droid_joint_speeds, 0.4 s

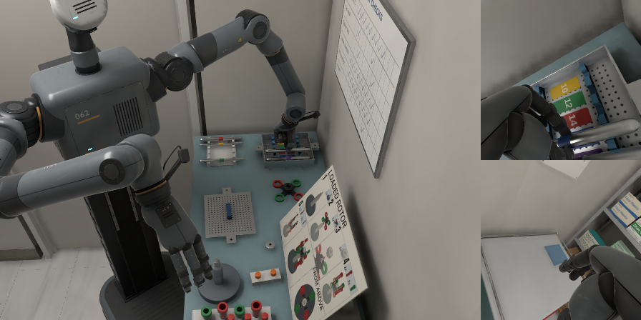R joints 87 51 -55 85 -113 85 -130, 627 -55 471, 0 0 -100, 100 0 0, 96, tips 17 -13 122, 29 106 124, 6 107 125, -18 107 121. L joints 12 107 -94 82 -44 37 -65, 138 633 46, 31 -21 -93, 92 -19 35, 2, tips 17 -33 123, 25 -59 125, 6 -45 64, -14 -43 57. Torso joints 844. Base. Camera 1101 -245 1175, -61 42 -67, 58 81 -2

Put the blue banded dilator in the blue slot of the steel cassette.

[0.00, 0.00, 0.00, 0.00, 0.00, 0.00, 0.00, 0.00, 0.000, 0.000, 0.000, 0.000, 0.000, 0.000, 0.000, 0.000, 0.000, 0.000, 0.000, 0.000, -0.02, -0.11, 0.00, -0.10, 0.01, -0.02, -0.02, 1.00, 0.000, 0.000, 0.000, 0.000, 0.000, 0.000, 0.000, 0.000, 0.000, 0.000, 0.000, 0.000, 0.000, 0.000, 0.000, 0.000]
